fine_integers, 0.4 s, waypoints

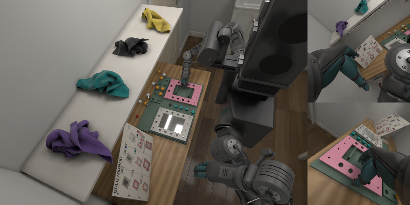R 358 -407 68, -5 -3 -100, -3 100 -3, 66, tips 15 6 125, 21 87 126, 4 87 126, -12 88 121. L 72 374 574, 0 0 -100, -100 0 0, 96, tips 15 12 123, 21 -106 124, 4 -106 125, -13 -107 122. Base. Camera 159 537 1250, 28 -47 -84, -93 -36 -11
35826,-40665,6763,525,-30947,487,6596,1508,591,12456,2080,8678,12553,406,8696,12574,-1247,8817,12138,7152,37425,57413,22211,-22216,2,9600,1507,1203,12308,2108,-10568,12423,400,-10622,12529,-1252,-10689,12155,0,0,0

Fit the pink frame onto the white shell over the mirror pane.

35923,-40570,3388,390,-30859,486,6571,1520,659,12437,2076,8610,12548,409,8744,12586,-1243,8823,12134,7154,37426,57416,22210,-22217,2,9600,1507,1201,12308,2108,-10566,12423,400,-10619,12530,-1252,-10689,12155,1,2,0
